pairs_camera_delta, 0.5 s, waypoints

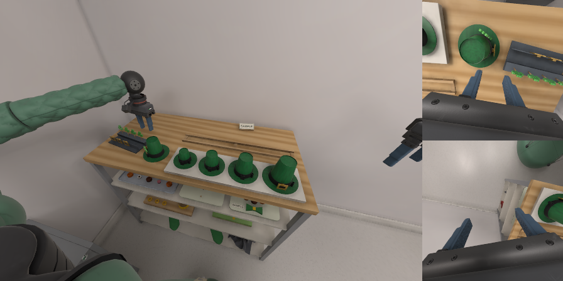R 561 54 409, 0 77 64, -98 12 -14, 89. L -317 -67 693, -1 80 60, -92 -25 31, 43. Base. Head 14 39. Camera 520, 0 -77 -64

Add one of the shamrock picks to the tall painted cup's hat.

R: position x=-1 y=+0 z=+0 rotation rx=+0.0 ry=+0.0 rz=+0.0 | L: position x=-64 y=+1 z=+41 rotation rx=+0.1 ry=+0.2 rz=+0.6 | base forward=+0 left=+0 turn_left=+0.0 | head pan=+0.1 tilt=+0.0
